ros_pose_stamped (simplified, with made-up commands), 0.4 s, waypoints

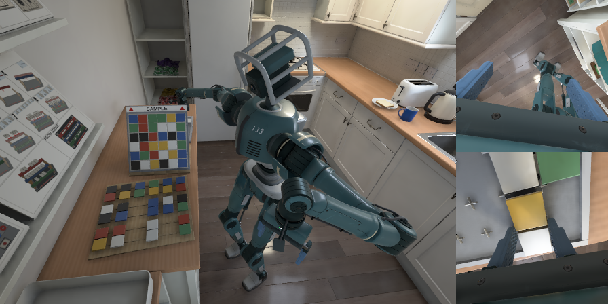R 123 -769 41, -1 0 -100, -43 -90 1, 46. L 271 401 296, 0 0 -100, 34 -94 0, 110. Base. Camera 575 602 876, -41 -67 -62, -87 49 4
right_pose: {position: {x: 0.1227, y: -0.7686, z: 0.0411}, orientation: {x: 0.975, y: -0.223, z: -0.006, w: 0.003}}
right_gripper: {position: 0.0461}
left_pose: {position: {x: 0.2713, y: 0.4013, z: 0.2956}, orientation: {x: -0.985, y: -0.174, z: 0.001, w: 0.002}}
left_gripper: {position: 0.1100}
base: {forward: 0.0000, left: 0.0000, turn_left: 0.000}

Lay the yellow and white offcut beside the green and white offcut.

right_pose: {position: {x: 0.1227, y: -0.7686, z: 0.0331}, orientation: {x: 0.976, y: -0.216, z: -0.006, w: 0.002}}
right_gripper: {position: 0.0571}
left_pose: {position: {x: 0.2720, y: 0.4011, z: 0.2955}, orientation: {x: -0.985, y: -0.174, z: 0.001, w: 0.002}}
base: {forward: 0.0001, left: 0.0002, turn_left: 0.000}
